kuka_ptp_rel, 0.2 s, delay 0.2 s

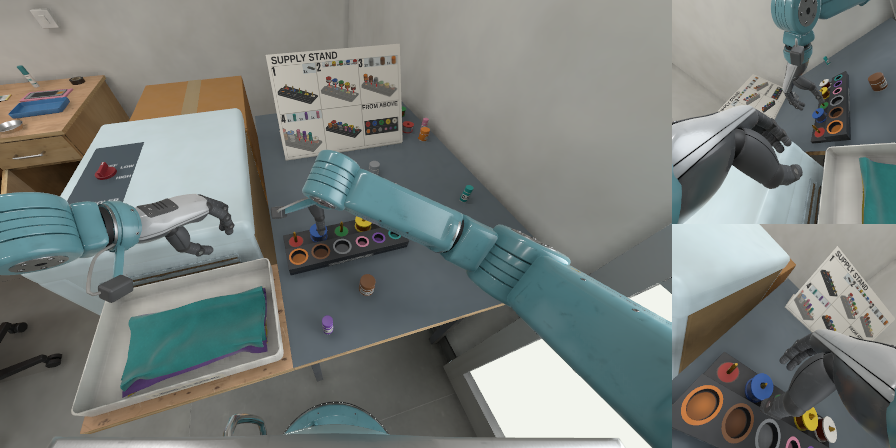R joints 64 6 -67 92 23 -89 59, 525 40 83, 0 0 -100, 99 17 0, 59, tips 15 10 125, 21 84 126, 4 84 125. L joints 83 82 -89 139 48 -38 40, 418 218 147, 20 -14 -97, -80 55 -25, 32, tips 15 -23 124, 21 -70 125, 4 -70 125. Torso joints 307. Base. Head 0 50. Camera 145 0 518, 64 0 -77, 0 -100 0

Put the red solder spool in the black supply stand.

R: PTP_REL {A1 1.55, A2 0.08, A3 1.71, A4 1.97, A5 1.48, A6 -4.11, A7 0.28}
R: GRIP(59.9)
L: GRIP(31.5)
